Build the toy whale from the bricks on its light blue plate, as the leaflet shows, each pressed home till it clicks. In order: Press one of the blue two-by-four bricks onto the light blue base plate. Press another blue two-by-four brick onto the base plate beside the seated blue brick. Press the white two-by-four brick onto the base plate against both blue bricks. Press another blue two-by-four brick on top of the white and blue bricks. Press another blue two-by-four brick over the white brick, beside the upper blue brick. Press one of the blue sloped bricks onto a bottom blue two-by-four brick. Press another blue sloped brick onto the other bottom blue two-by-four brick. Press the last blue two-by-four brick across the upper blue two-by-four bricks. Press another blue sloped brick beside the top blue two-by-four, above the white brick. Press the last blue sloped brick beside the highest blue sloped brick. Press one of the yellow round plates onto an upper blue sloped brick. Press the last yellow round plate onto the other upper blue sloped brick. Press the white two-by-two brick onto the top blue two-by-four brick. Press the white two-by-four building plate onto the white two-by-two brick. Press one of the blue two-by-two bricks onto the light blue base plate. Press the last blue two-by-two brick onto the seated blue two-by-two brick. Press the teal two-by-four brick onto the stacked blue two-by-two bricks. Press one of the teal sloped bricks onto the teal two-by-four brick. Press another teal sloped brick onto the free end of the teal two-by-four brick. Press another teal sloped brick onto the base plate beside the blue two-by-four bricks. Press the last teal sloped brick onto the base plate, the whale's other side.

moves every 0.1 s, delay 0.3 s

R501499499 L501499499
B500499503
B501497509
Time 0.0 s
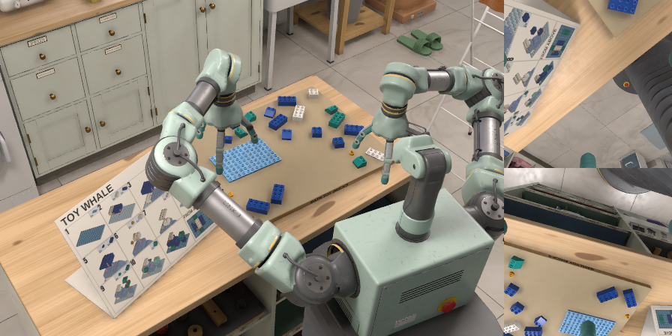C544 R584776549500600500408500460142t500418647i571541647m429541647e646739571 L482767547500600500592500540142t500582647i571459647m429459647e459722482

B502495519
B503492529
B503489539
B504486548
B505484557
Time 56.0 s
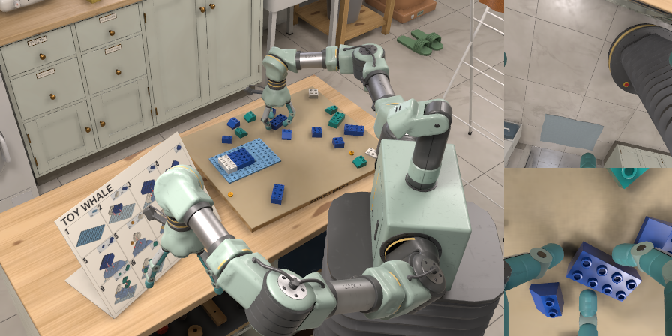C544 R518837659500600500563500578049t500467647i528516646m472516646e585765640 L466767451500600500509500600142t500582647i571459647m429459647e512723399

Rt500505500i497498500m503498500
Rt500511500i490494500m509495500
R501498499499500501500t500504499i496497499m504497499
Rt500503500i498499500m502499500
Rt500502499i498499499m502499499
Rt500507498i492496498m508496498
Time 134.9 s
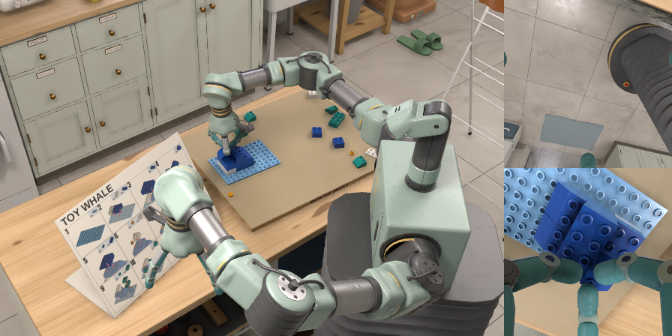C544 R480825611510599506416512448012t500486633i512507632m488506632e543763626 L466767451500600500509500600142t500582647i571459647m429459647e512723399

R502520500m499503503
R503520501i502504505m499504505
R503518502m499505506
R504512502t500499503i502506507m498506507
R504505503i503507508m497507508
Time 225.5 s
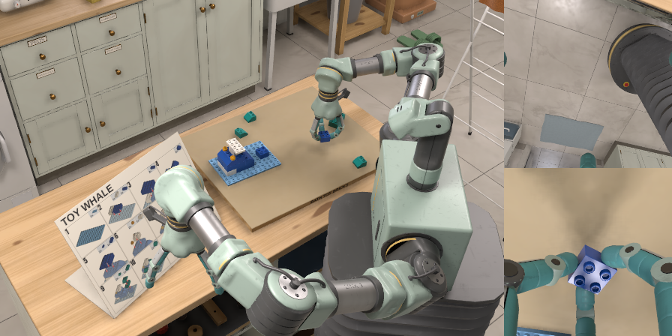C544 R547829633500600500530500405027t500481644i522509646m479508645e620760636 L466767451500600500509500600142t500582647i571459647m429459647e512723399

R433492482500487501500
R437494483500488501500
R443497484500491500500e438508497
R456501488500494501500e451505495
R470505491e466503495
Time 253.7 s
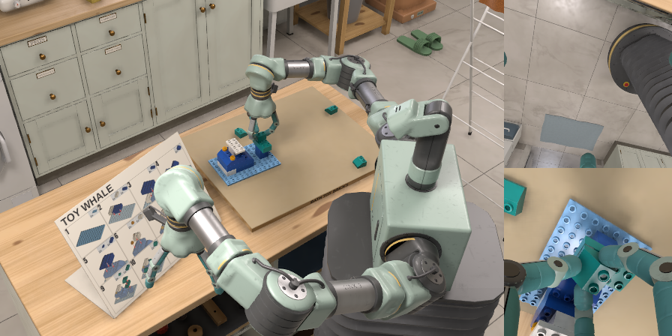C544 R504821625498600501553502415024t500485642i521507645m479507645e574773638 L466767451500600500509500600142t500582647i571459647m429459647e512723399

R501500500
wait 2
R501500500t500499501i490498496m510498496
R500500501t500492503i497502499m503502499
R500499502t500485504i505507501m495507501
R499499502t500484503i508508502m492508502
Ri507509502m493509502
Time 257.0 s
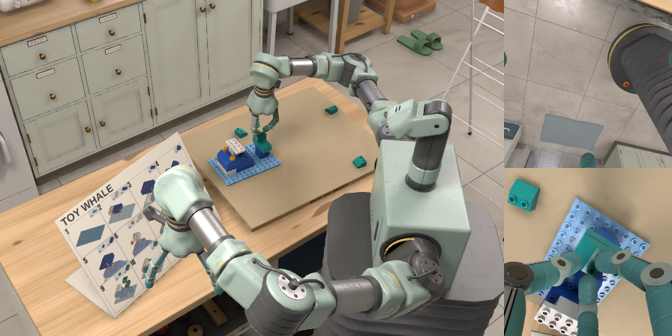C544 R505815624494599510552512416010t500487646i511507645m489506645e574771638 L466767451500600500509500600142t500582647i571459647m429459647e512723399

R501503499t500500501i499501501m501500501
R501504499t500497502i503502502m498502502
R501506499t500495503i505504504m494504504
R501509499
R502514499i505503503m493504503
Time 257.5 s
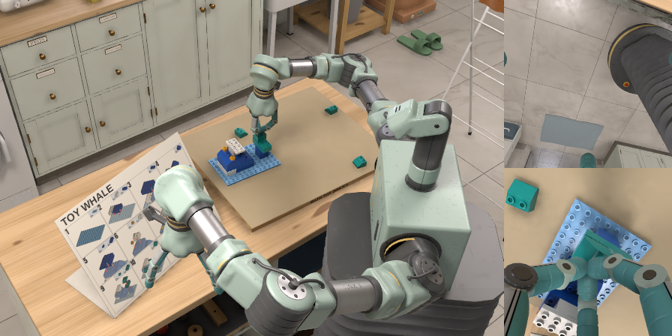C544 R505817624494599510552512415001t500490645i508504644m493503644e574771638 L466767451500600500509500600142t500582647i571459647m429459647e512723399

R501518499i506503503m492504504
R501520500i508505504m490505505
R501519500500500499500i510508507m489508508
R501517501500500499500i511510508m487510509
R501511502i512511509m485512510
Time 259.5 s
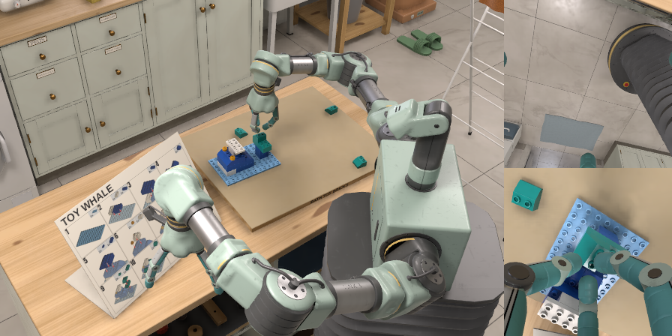C544 R506813625494599510552512415027t500478647i518510647m482511646e575770638 L466767451500600500509500600142t500582647i571459647m429459647e512723399

R544504540499497500500i503502500
R548504544499497500500
R551504546499496500500
R552504546500496500500e549477495
R551504547500495500500
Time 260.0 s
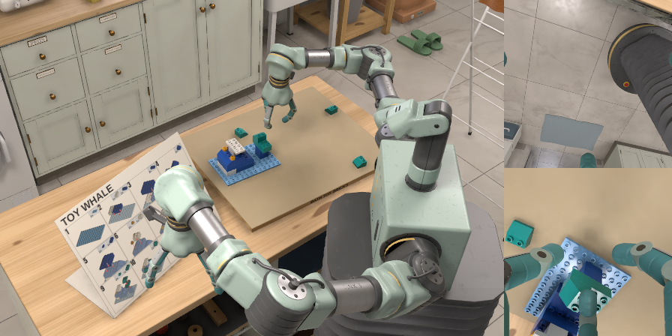C544 R520815639494599509555511417050t500467647i528516647m471517647e594763640 L466767451500600500509500600142t500582647i571459647m429459647e512723399

R551505547500496499500
R551505547499496499500
R552505547499496499500
R551506547500496500500e523493493
R549509545500496500500e519499494
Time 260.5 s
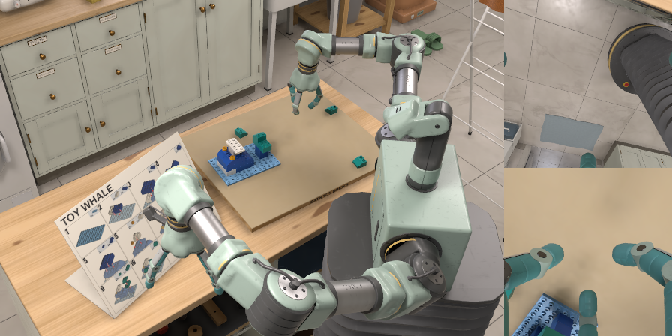C544 R545818663494600507560509421050t500467647i528516647m471517647e614753637 L466767451500600500509500600142t500582647i571459647m429459647e512723399

R542518538500497500500e509503498
R534527530500498499500e503507500
R522529519e497507502
R513525510501499500500e497506502
R506514503e497504502
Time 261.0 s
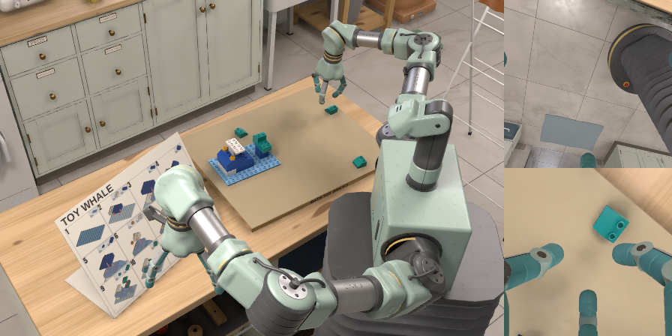C544 R562824679494600506564508424050t500467647i528516647m471517647e622752635 L466767451500600500509500600142t500582647i571459647m429459647e512723399

R503505500
R501499499500500500500
hold
hold
R500505499500502500500
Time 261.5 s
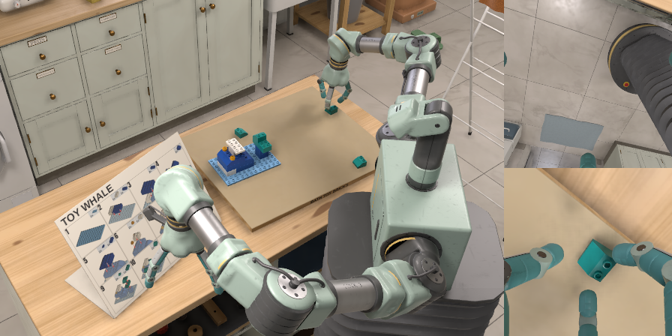C544 R566831682494600507565509424050t500467647i528516647m471517647e622754635 L466767451500600500509500600142t500582647i571459647m429459647e512723399

R499512498500504500500
R499516498
R500513498
R501508499501501500500
hold
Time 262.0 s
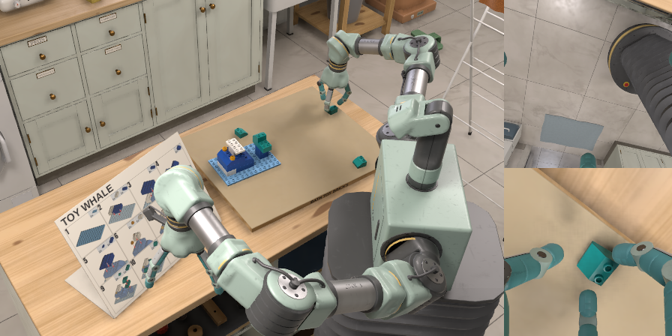C544 R565836682495600506562508422050t500467647i528516647m471517647e620755636 L466767451500600500509500600142t500582647i571459647m429459647e512723399

hold
hold
Rt500505500i496498500m503498500
R501498499t500511500i491495500m510494500
R501498499501500501500t500504499i495497499m505497499
Rt500502500i498499500m502499500
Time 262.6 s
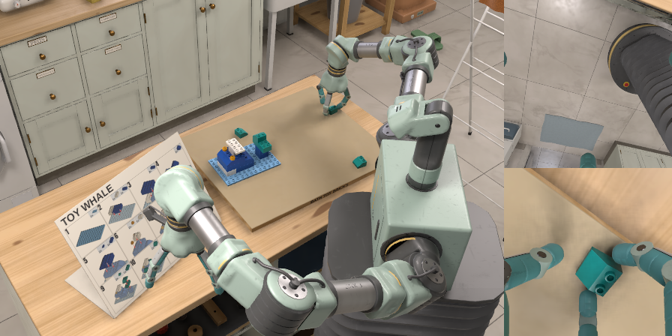C544 R565837682495600507562509422050t500467647i528516647m471517647e620755636 L466767451500600500509500600142t500582647i571459647m429459647e512723399

Rt500502500i498499500m502499500
Rt500507499i493496498m507496498
Rt500510496i488493495m513493495
Rt500510496i486492494m514493494
R501498499499500499500t500506497
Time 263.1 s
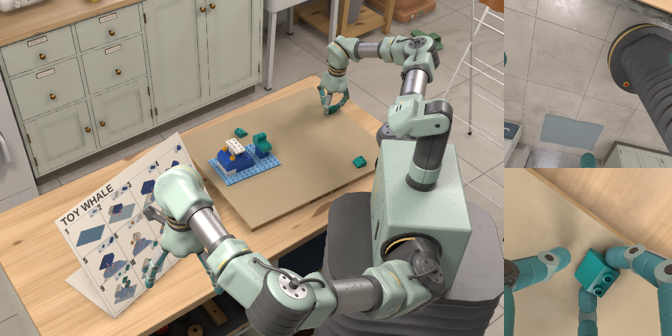C544 R565837682494600508562510422033t500477646i522512647m477512647e621755635 L466767451500600500509500600142t500582647i571459647m429459647e512723399

R500497498
R498489496i487498495
R494480491500497500500
R485472480500485500500
R475472468500471500500
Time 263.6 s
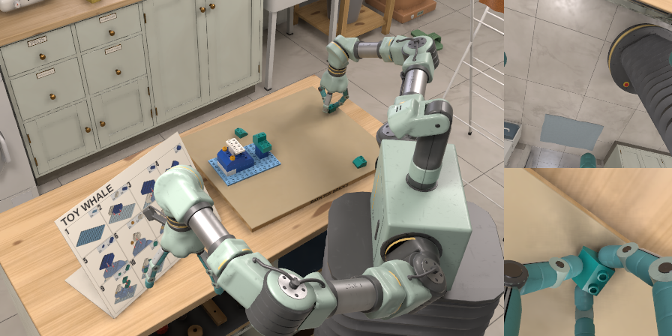C544 R565837682495600507562509422023t500486642i521507645m478508645e620755636 L466767451500600500509500600142t500582647i571459647m429459647e512723399

R468476461499459500500e495497501
R467481460499454499500e490501503
R468484463499451499500
R471486465500451499500
R473487467499451500500
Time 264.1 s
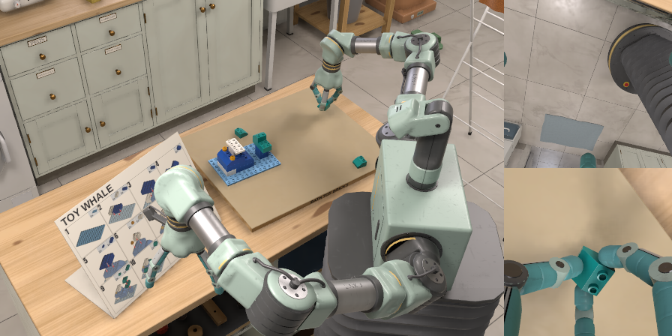C544 R554826669493600504589508454023t500486642i521507645m478508645e620753635 L466767451500600500509500600142t500582647i571459647m429459647e512723399

R474488468500451500500
R475488469500450500500
R475488470500450500500
R476488470500451499500
R475488471500451499500
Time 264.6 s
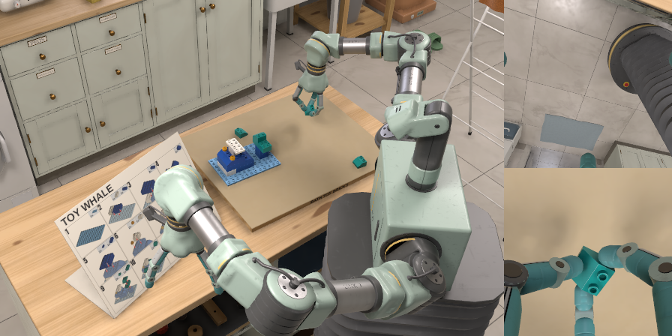C544 R543822656493600499598507520023t500486642i521507645m478508645e613753637 L466767451500600500509500600142t500582647i571459647m429459647e512723399

R475488470500451499500
R475488470500450500500
R475487468500451500500
R474487467500450500500
R472486465501451500500e457529503
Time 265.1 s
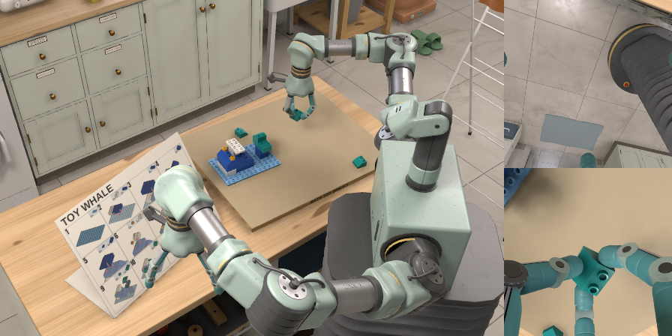C544 R531817643497600495557506582023t500486642i521507645m478508645e602757639 L466767451500600500509500600142t500582647i571459647m429459647e512723399

R470487464501451500500e452526500
R467490461501453501500e448523496
R467495460500456500500e449518494
R473504465500467500500
R481510476500478500500
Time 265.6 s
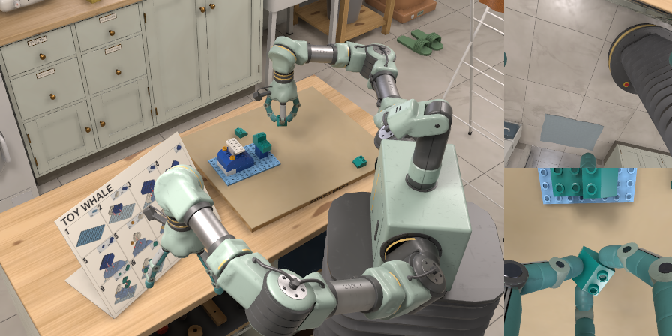C544 R519812629501600495486505599023t500486642i521507645m478508645e585767640 L466767451500600500509500600142t500582647i571459647m429459647e512723399

R491510487
R498506494500496501500
R501500498
hold
hold
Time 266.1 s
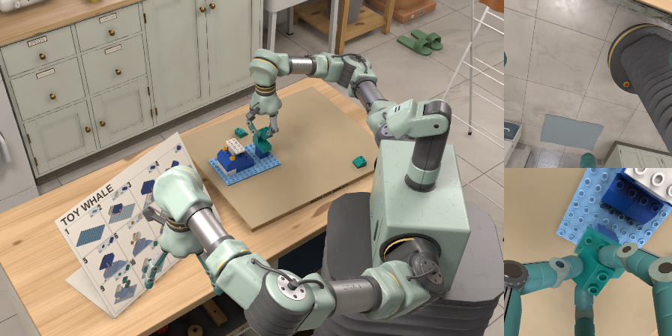C544 R509814617503600496448505585023t500486642i521507645m478508645e574772638 L466767451500600500509500600142t500582647i571459647m429459647e512723399

R501505499500503499500
R501512499501505499500
R501516499501505499500
R501515499
R501509500
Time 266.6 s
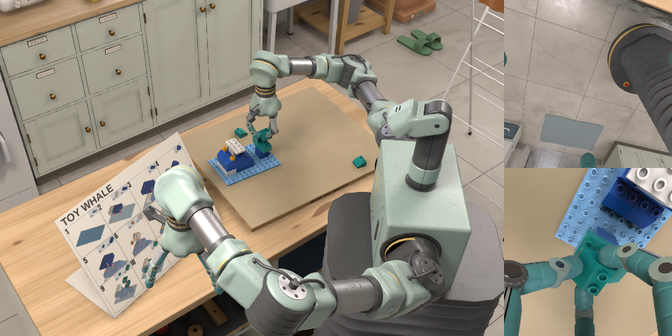C544 R509816617503600496450505587023t500486642i521507645m478508645e574773638 L466767451500600500509500600142t500582647i571459647m429459647e512723399

R501505501
R500501500
R500500498
R501499497
hold
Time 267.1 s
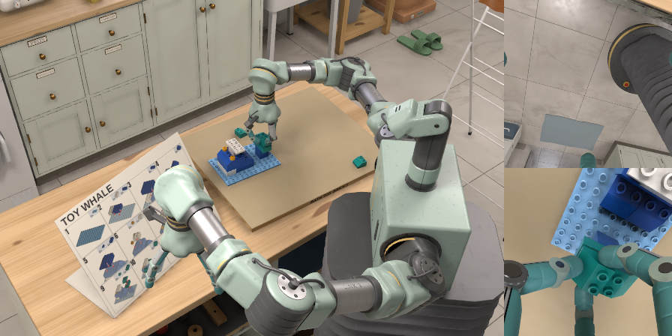C544 R509821618503600497452504588023t500486642i521507645m478508645e574774638 L466767451500600500509500600142t500582647i571459647m429459647e512723399

R502499499
R502499500
R502500500
R501500499
R501500499
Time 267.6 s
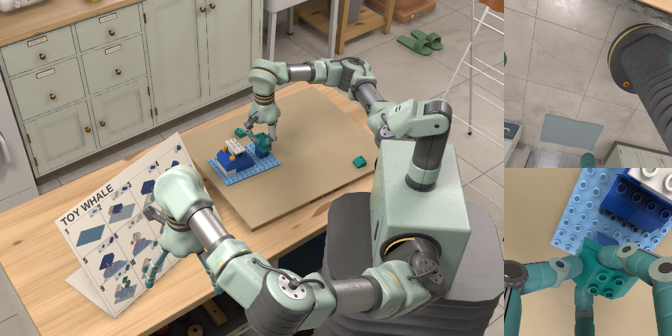C544 R509821617503600497452504588023t500486642i521507645m478508645e574774638 L466767451500600500509500600142t500582647i571459647m429459647e512723399

hold
hold
R501496499
R501493499
R501493499m513497495
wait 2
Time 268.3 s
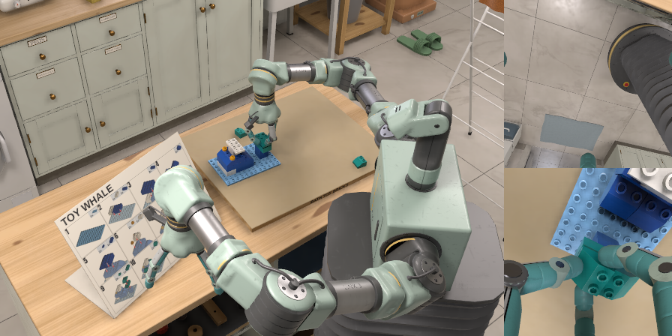C544 R509821617503600497452504588023t500486642i521507645m478508645e574774638 L466767451500600500509500600142t500582647i571459647m429459647e512723399

hold
R501500499499500499500m513498495
R501502499
R501503500
R500502500500500499500
R500500499
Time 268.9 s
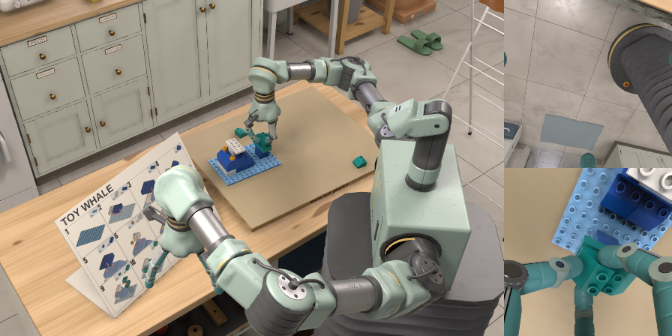C544 R509821618504600496452506588023t500486642i521507645m478507645e574774638 L466767451500600500509500600142t500582647i571459647m429459647e512723399

R500499498
R501499497
R502499497
R503499498
R503499500
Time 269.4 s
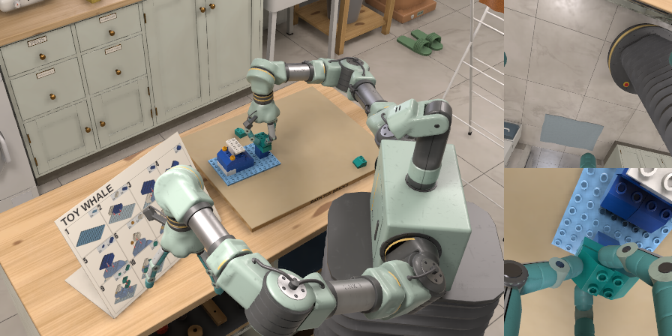C544 R509821618505600496452506588023t500486642i521507645m478507645e573774638 L466767451500600500509500600142t500582647i571459647m429459647e512723399

R502500500
R501500500
R500500499
hold
hold
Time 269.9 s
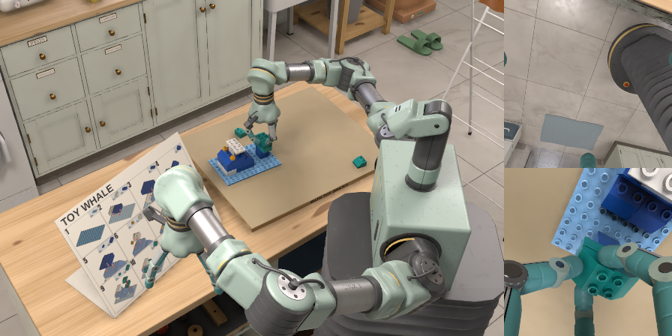C544 R509821617505600496452506588023t500486642i521507645m478507645e573774638 L466767451500600500509500600142t500582647i571459647m429459647e512723399

R500497499
R501494499
R501493499
hold
R501497499
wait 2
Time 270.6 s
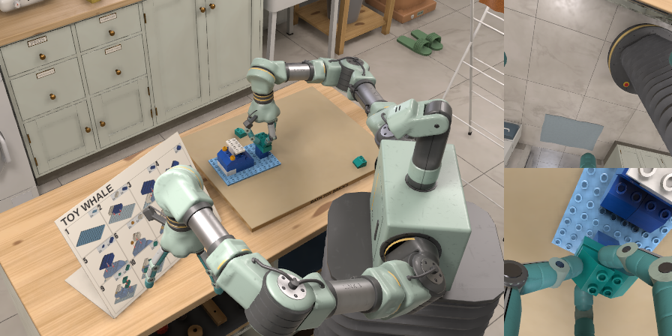C544 R509820618505600496452506588023t500486642i521507645m478507645e573774638 L466767451500600500509500600142t500582647i571459647m429459647e512723399

R501501499500500501500
R502502499499499502500
R502503500
R501501501
R500501499
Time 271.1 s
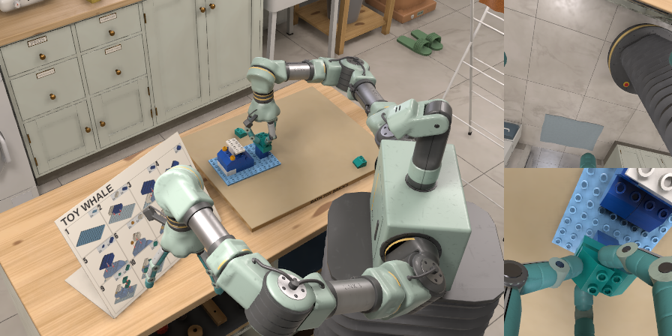C544 R509821618504600495452506588023t500486642i521507645m478507645e574774638 L466767451500600500509500600142t500582647i571459647m429459647e512723399

hold
R501500497
R503500497
R503500498
R503500500
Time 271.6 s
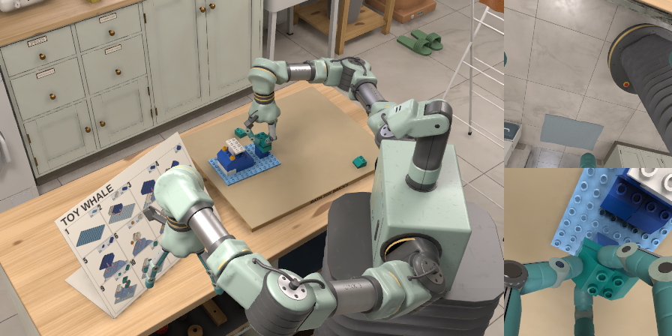C544 R509821618503600495451506587023t500486642i521506645m478507645e574774638 L466767451500600500509500600142t500582647i571459647m429459647e512723399

R502500500
R501501500
hold
Rm513499495
Rm513499496
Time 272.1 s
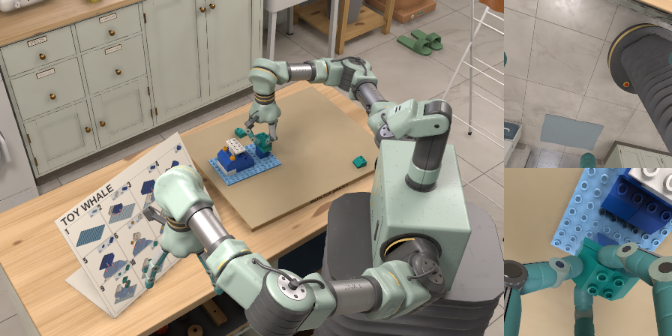C544 R509821618503600495451506587023t500486642i521506645m479507645e575774638 L466767451500600500509500600142t500582647i571459647m429459647e512723399

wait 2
R501500499i494499498m507500498
R502500498i499500500m501500500
R502499497t500498500i501501500m499501500
R503499497t500497500i502501500m498501500
R503499497t500495501i503502500m497502500
R503497497t500489502i506506500m494505500
R502495497t500488503i506507501m495506501
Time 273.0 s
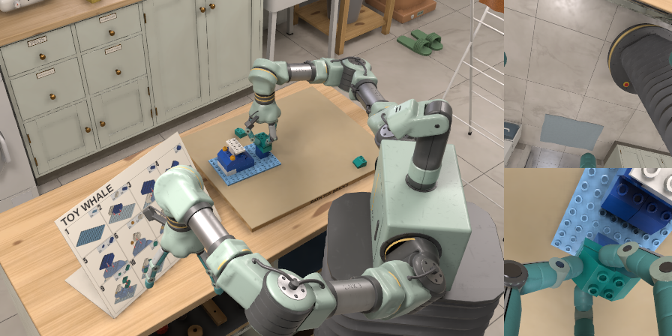C544 R509822617503600495451506587027t500485642i523507645m477508645e575774638 L466767451500600500509500600142t500582647i571459647m429459647e512723399

R501491498t500489503i503506501m497505501
R501485499t500493502i501504501m499504501
R500478500498500500500t500496501
R499477503496500498500
R498481506495500497500t500498500
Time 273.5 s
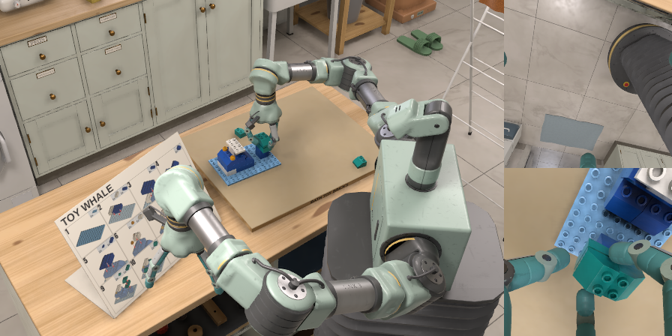C544 R509819617503600495451506587047t500470646i528515646m472515646e575773638 L466767451500600500509500600142t500582647i571459647m429459647e512723399

R498489506496500498500
hold
hold
hold
Rt500503500i497498500m504498500
